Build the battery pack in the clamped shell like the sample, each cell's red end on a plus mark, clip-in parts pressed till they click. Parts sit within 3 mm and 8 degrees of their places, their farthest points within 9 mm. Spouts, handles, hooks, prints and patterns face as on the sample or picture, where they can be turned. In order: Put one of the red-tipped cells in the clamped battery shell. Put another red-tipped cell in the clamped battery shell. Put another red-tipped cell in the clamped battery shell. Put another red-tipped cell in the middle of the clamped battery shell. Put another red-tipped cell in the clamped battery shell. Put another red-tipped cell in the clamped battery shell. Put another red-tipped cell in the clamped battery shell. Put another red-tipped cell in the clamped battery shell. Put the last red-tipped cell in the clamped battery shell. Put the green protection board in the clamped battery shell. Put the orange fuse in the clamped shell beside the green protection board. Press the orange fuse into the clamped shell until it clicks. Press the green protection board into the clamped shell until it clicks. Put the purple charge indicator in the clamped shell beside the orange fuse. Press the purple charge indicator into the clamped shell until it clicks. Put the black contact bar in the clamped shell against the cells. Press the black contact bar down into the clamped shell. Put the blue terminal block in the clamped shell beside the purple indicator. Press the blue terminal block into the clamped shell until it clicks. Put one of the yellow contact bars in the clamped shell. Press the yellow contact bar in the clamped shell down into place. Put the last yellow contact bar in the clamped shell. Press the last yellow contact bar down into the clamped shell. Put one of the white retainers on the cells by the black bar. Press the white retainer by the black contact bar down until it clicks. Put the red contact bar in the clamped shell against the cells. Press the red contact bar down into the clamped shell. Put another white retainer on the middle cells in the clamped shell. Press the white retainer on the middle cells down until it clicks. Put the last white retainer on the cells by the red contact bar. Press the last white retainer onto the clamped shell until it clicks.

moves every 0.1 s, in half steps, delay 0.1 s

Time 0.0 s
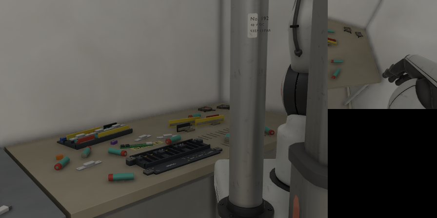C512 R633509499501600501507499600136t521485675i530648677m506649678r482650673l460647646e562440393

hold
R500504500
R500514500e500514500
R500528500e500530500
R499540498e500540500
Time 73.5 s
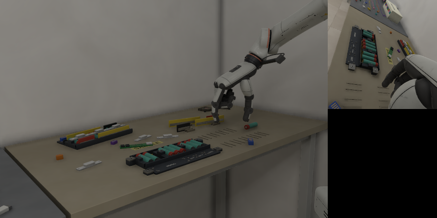C512 R556571532496600501402496479056t521513677i521620678m509561605r486557594l470555585e631477454

R564506577501464496500
R565518579499464496500
R561530574499466496500
R554536565501470496500
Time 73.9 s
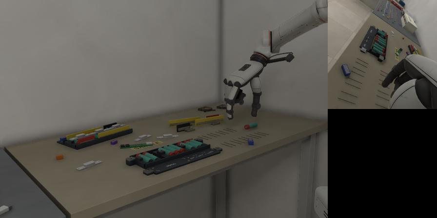C512 R570573549496600500412497453056t521513677i521620678m509561605r486557594l470555585e629485473

R544534552501476498500
R528522531501484498500
R514508513501492496500
R505500503
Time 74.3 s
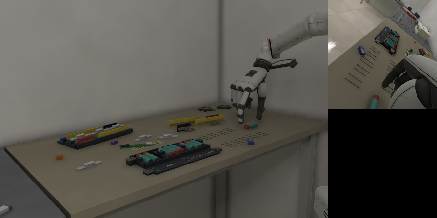C512 R580580560496600499421497438056t521513677i521620678m509561605r486557594l470555585e629495487

hold
hold
hold
hold
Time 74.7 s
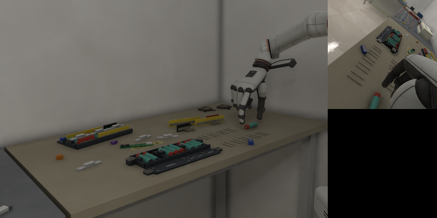C512 R580580561498600500422498437056t521513677i521620678m509561605r486557594l470555585e628496488

hold
R501498496
hold
hold
R502504499i500499500
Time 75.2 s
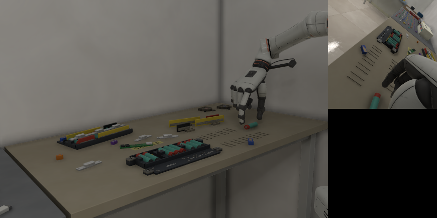C512 R580580561498600500422498437056t521513677i521620678m509561605r486557594l470555585e628496487

R502510499501498502500t500504500i500495500
R501514498
R501514498t500504500i500495500
R502512499t500504500i500495500
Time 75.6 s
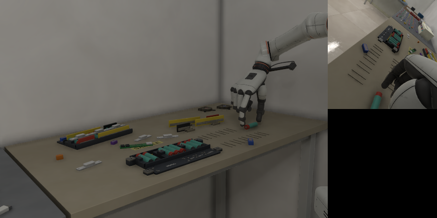C512 R580582561497600500423498437051t521516677i521615678m509561605r486557594l470555585e628496488

R502508499t500504500i500495500
R503504497500500500500t500504500i500495500
Rt500504500i500495500
R502496499t500504500i500495500
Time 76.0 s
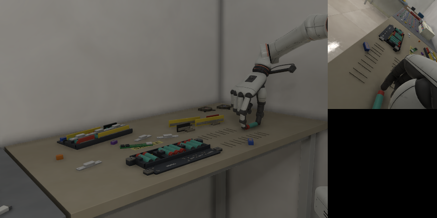C512 R580585561497600499423498437043t521520677i521609678m509561605r486557594l470555585e628497488

Rt500504500i500495500
Rt500501500i500499500
Rt500504499i500496499r500500499l500500499
R501490498t500508499i501492499m500500496r500500496l500501497
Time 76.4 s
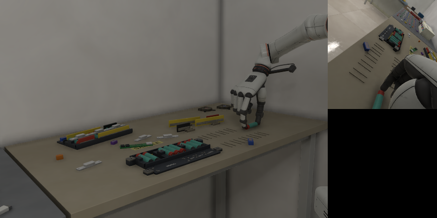C512 R580584561497600500423498437040t521522677i521606678m509561605r486557594l470555585e628497488

R501478496t500511499i501490499l501501496
R493460492500504500500m500500495r500500496l501501496
R485448484500508500500t501512499i501489499m500500495r500500496l501501496
R468456468500518500500i501489498r500500496
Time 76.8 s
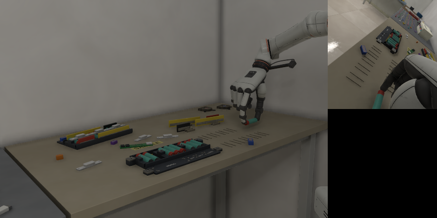C512 R579579560497600500421498438038t521524677i521605678m509562600r486557589l470557580e628496487

R451474452500526500500t501511499m500500496r500501496l500501497
R437486441500532500500m500500496r500501496l500501497
R431494435500536500500
R429498433501538502500m500500496r500501496l500501497
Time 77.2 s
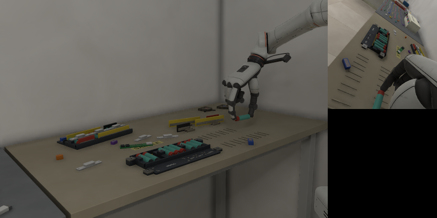C512 R567574550498600500410498456038t521524677i521605678m509562594r486558584l470558576e627487476

R429498433501538502500
R430496433501536502500m500501497r500501497l500501498
R430496433502536501500m500502498r499502498
R430498433502538501500
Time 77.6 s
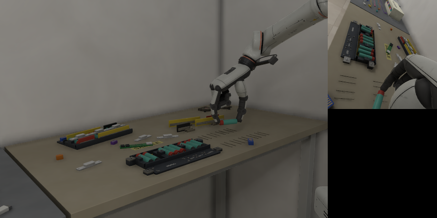C512 R551574536499600499401499483039t521524677i521605678m509562590r486559580l469559573e627480460

R429498433501538504500
R429498433501538504500
R429496433501536502500
R432496437502534501500
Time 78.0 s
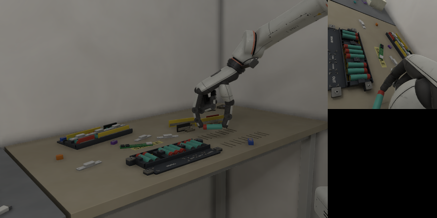C512 R535574522499600500401499512039t521524677i521605678m509564589r486560580l469559573e629475448

R435498440502534501500
R442498444501532502500
R446498449501528502500
R449498452502526501500
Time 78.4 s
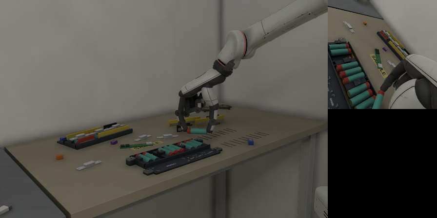C512 R521573509499600500407499536039t521524677i521605678m509564589r486560580l469559573e629474441

R449498454502526501500
R451498454501526502500
R451498454500526500500
R446496451500528500500
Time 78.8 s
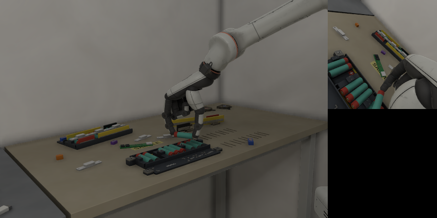C512 R509574499499600500416499554039t521524677i521605678m509564589r486560580l469559573e626474438

R444496452501528502500
R443498448501530502500
R441500446500532500500
R449506454500528500500
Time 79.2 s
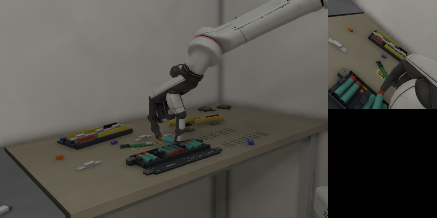C512 R497573488499600500430499571039t521524677i521605678m509564589r486560580l469559573e618476437

R464516469500518500500
R483520484501508502500
R496516493501504502500
R501508498
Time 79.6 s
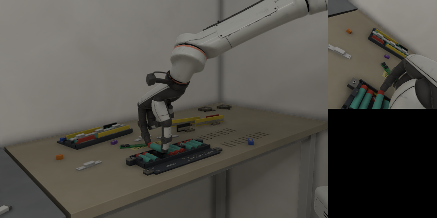C512 R489577482499600500439499579039t521524677i521605678m509564589r486560580l469559573e610479436

hold
hold
R502498501
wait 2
R502498501
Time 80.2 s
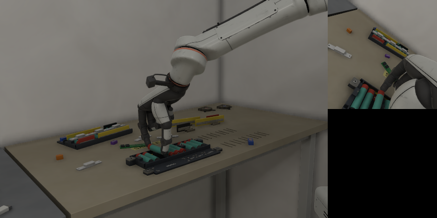C512 R489578482499600500439499579039t521524677i521605678m509564589r486560580l469559573e609479436

R503498503
hold
hold
R502500499
R502506499
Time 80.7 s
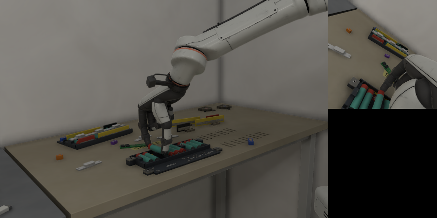C512 R489578483499600500439499579039t521524677i521605678m509564589r486560580l469559573e609479436

R502512501
R502514501
R502510501
hold
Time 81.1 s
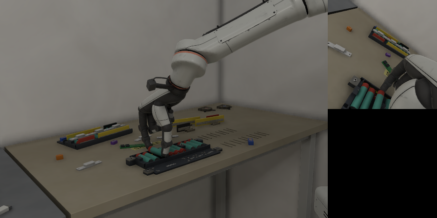C512 R489580483499600500439499579039t522524677i521605678m509564589r486560580l469559573e609479437

R502500499
hold
hold
hold
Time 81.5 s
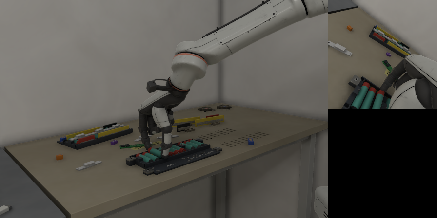C512 R489581483499600501439499579039t522524677i521605678m509564589r486560580l469559573e608480437

Rt499508499i501492499
R502498501t500503500i501497500
Rt500499500i500501500
R502494501t500499500i500501500
R502476499t500498500i500502500
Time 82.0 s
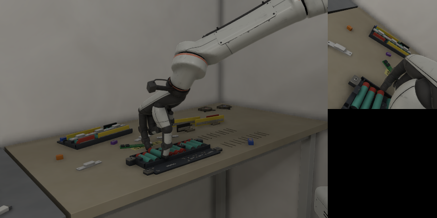C512 R490581483499600500439499579041t522522677i521607678m509564589r486560580l469559573e608480437

R500458500t500498500i500502500
R500456500t500494500i500508500m500499506r500497504l500500503
R502468499t500491500i500512500m500499508r500498509l501497507
R502482499t500493500m500500508r500500507l500498504
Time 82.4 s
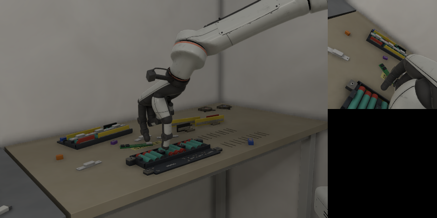C512 R489574483499600500439499579048t522518677i521612678m509563593r486558582l469559574e610479436

Rm499500508r500500504l501498506
Rm499499507r500500503l501499505
Rm500499506l501498504
Rr500500503l500500501
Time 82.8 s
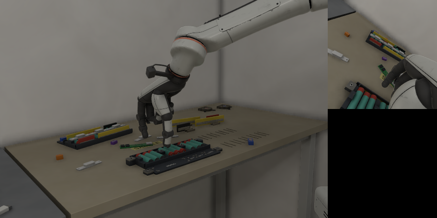C512 R489572483499600500439499579056t522513677i521619678m508562603r486558589l469556582e611478436

Rt500497500i500505501r500499502
Rt500489501i500514501r500499502
Rt499479500i500518500r500499502l501500501
Rt500480499i500522497r500500502l501500502
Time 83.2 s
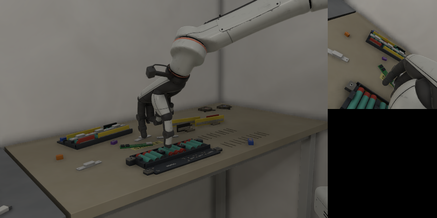C512 R489572483499600500439499579070t522505678i521630679m509562605r486557592l469556582e611478436

Rt500484497
Rl501499501
hold
Rt500498500
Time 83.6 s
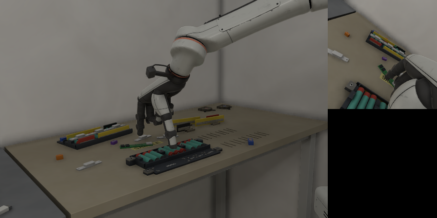C512 R489572483499600500439499579098t521485675i521648676m509562605r486557594l470555584e611478436

Rt500508502i500492502
R499496504t500514502i500486502
R495494512500504500500t500516501i500484501
R487494533502512501500t500511500i500488500
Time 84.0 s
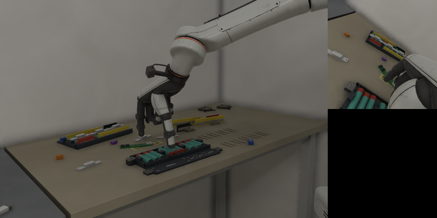C512 R489572483499600500439499580082t521496677i521636678m509562605r486557594l470555584e611479436

R476496553503520503500t500510500i500489500
R466498570506528505500t500512500i500488500
R461498582507532504500t500511500i500488500
R456498586507534504500t500510500i500489497
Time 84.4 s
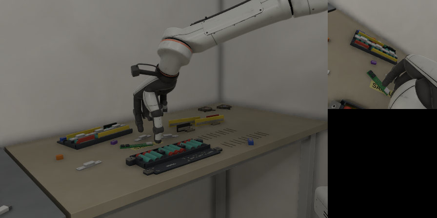C512 R483571496498600503454496589059t521510677i521620678m509562605r486557594l470555584e603482439

R458500585509534504500t500509499i500488488
R466510570509528502500t500509494i502488481
R474520553507520502500t500510487i502489483
R484532532505512503500t501508483i502490491
